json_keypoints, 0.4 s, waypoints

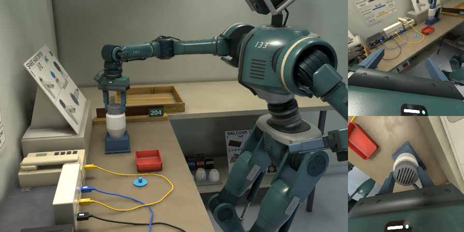R 577 -207 173, 0 0 -100, 82 -58 0, 58. L 254 472 252, 72 -60 -36, -70 -60 -39, 110. Base. Camera 784 1120 623, -30 -89 -34, -95 32 0
{"right": {"points": [576.9, -206.8, 292.8, 545.7, -184.2, 172.7, 609.1, -229.0, 172.9]}, "left": {"points": [167.4, 543.6, 295.0, 208.4, 432.8, 226.7, 298.8, 511.2, 277.5]}, "base": [0.0, 0.0, 0.000]}

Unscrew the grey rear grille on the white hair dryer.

{"right": {"points": [577.1, -206.8, 292.7, 545.5, -214.7, 172.3, 611.3, -198.7, 173.0]}, "left": {"points": [167.6, 543.7, 294.9, 208.6, 432.9, 226.6, 299.0, 511.3, 277.3]}, "base": [0.0, -0.1, 0.000]}
